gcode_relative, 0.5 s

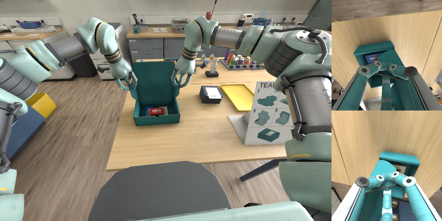R 598 -126 188, 13 17 -98, -92 40 -5, 0, tips 0 -6 145, 7 1 145, -7 6 145. L 598 123 188, 13 -17 -98, 92 38 5, 0, tips 0 6 145, 7 -1 145, -7 -6 146. Base. Head -6 46. Camera 108 -8 511, 69 -7 -72, -10 -100 0

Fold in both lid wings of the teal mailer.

T1 G91 G1 X-22.9 Y8.7 Z-15.1 A4.3 B-5.1 C-12.1 S27.3
T2 G91 G1 X-22.0 Y-10.7 Z-14.6 A-4.5 B-4.5 C12.8 S27.2
T2 M100 (middle) 1.0 -0.2 -0.8
